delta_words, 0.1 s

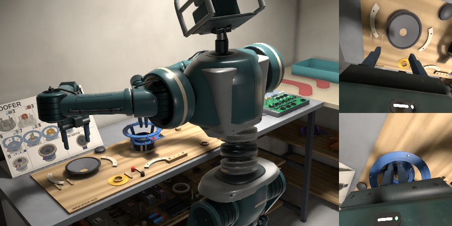R -153 673 1638, 2 98 21, 99 0 -11, 13. L -385 620 1364, 0 100 1, 78 -1 63, 77. Base. Camera 776, -2 36 93, 100 6 0

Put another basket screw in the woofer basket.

R right 1 up 30 near 15 tipaway 0 L right 0 B500500500
